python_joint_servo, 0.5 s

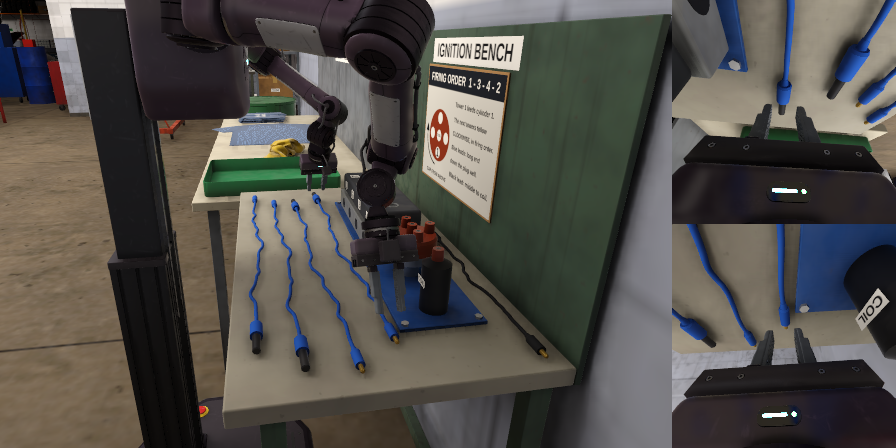R joints 84 39 -130 105 -75 -27 -110, 361 -317 58, 2 -47 -88, 100 4 0, 29. L joints 53 67 -90 105 -80 -43 -134, 330 422 57, -2 46 -89, -100 -4 0, 34. Torso joints 885. Base. Camera 147 -982 487, 16 92 -37, 98 -17 0
right.servo_j([1.461, 0.676, -2.262, 1.830, -1.316, -0.478, -1.918])
right.gripper.move(0.029)
left.servo_j([0.919, 1.166, -1.572, 1.827, -1.392, -0.759, -2.345])
left.gripper.move(0.034)
torso.move(0.885)
base.move(0.000, 0.000, 0.000)

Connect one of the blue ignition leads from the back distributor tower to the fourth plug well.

right.servo_j([1.423, 0.745, -2.289, 1.881, -1.183, -0.658, -1.931])
left.servo_j([0.889, 1.121, -1.589, 1.758, -1.327, -0.781, -2.372])
